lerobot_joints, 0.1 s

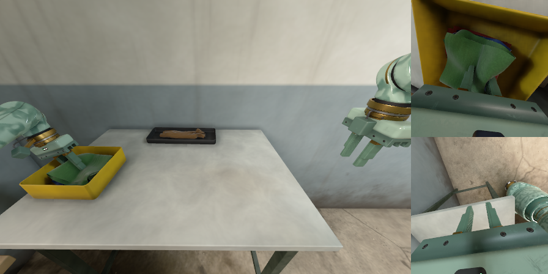R joints 129 66 -94 95 151 -135 -10, 513 -400 1003, 1 -1 -100, -100 0 -1, 29. L joints 95 55 -64 53 137 -126 43, 597 472 884, 0 -31 -95, 0 95 -31, 25. Torso joints 189. Base. Head 0 32. Camera 226 0 1244, 85 0 -52, 0 -100 0
{"right_j1.pos": 129.2, "right_j2.pos": 65.6, "right_j3.pos": -94.3, "right_j4.pos": 95.0, "right_j5.pos": 150.7, "right_j6.pos": -134.5, "right_j7.pos": -9.6, "right_grip.pos": 27, "left_j1.pos": 94.9, "left_j2.pos": 55.1, "left_j3.pos": -63.9, "left_j4.pos": 52.8, "left_j5.pos": 137.1, "left_j6.pos": -126.0, "left_j7.pos": 42.5, "left_grip.pos": 23, "t1.pos": 189.5, "forward.pos": 0.0, "left.pos": 0.0, "turn_left.pos": 0.0, "pan.pos": 0.0, "tilt.pos": 31.6}

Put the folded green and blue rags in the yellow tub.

{"right_j1.pos": 129.1, "right_j2.pos": 65.6, "right_j3.pos": -94.3, "right_j4.pos": 95.0, "right_j5.pos": 150.7, "right_j6.pos": -134.5, "right_j7.pos": -9.6, "right_grip.pos": 27, "left_j1.pos": 95.2, "left_j2.pos": 54.9, "left_j3.pos": -63.9, "left_j4.pos": 51.4, "left_j5.pos": 137.3, "left_j6.pos": -126.7, "left_j7.pos": 41.9, "left_grip.pos": 29, "t1.pos": 189.5, "forward.pos": -0.1, "left.pos": 0.2, "turn_left.pos": 0.0, "pan.pos": -0.1, "tilt.pos": 31.6}
